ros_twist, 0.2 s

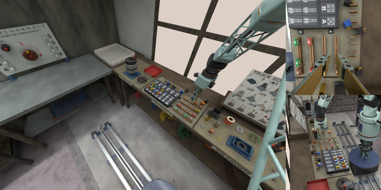R 722 347 72, 0 1 -100, 99 -16 -1, 22. Base. Camera 35 266 711, 47 48 -74, 71 -70 0

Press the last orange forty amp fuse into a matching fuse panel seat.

twist: {linear: {x: 0.054, y: -0.107, z: -0.046}, angular: {x: 0.01, y: 0.00, z: 0.56}}
gripper: {position: 0.022}
cmd_vel: {linear: {x: 0.000, y: 0.000}, angular: {z: 0.00}}
